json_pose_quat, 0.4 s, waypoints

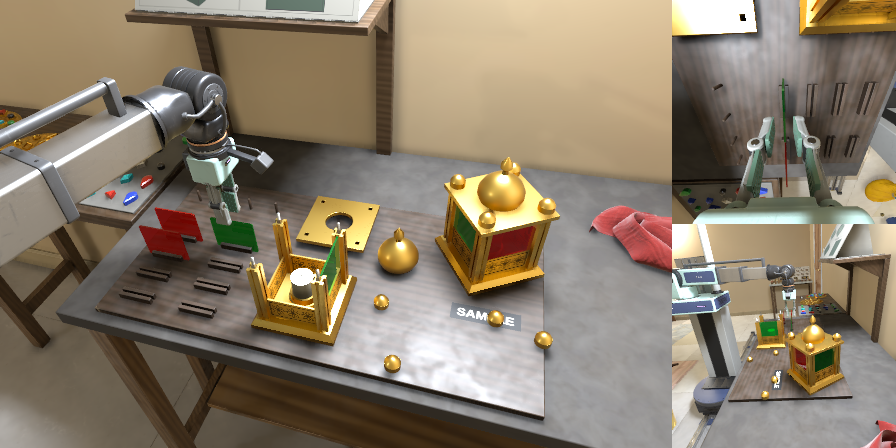R 215 692 108, 0 0 -100, 1 -100 0, 24. Camera 628 131 659, -26 70 -67, 95 30 -6
{"arm": {"position": [0.215, 0.692, 0.108], "rotation": [0.000, 1.000, 0.003, 0.000], "gripper": 0.024}}

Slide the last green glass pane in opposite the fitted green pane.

{"arm": {"position": [0.216, 0.691, 0.080]}}
